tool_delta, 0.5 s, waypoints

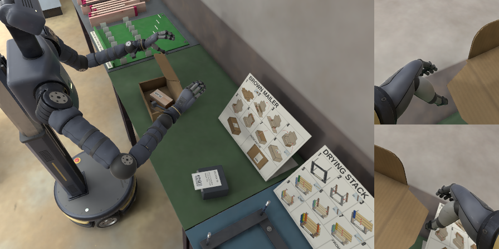R 42 912 908, 62 38 69, 33 -92 21, 84, tips 15 -3 125, 21 96 125, 4 96 125, -12 97 122, -27 93 108. L -100 913 1267, 92 38 -7, -38 92 -8, 84, tips 15 3 125, 21 -96 126, 4 -96 125, -12 -97 122, -28 -97 106. Base. Camera 1933, 0 79 61, 100 0 0

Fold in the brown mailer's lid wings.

R520494492499493503501t500500500i500501500m500500500r500500500l499503498 L520504493500494497499t500500500i500500500m500500500r500500500l500500500
